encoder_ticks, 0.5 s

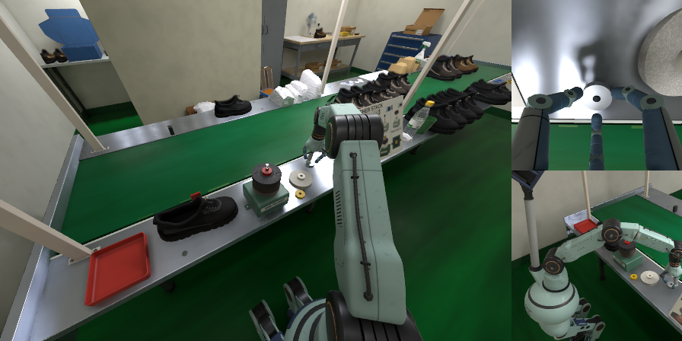R joints 39 46 61 8 63 -101, 486 -408 28, 3 -2 -100, 52 86 0, 48, tips 0 -32 147, 28 17 146, -28 16 146. Torso joints 165. Base. Camera 52 169 618, 61 -35 -71, -50 -87 0
2495,2572,2742,2141,2762,896,48,0,-32,147,28,17,146,-28,16,146,165,0,0,2048

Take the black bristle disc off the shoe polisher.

2449,2264,3172,2198,2413,884,58,0,-37,147,32,18,146,-32,19,147,165,0,0,2048
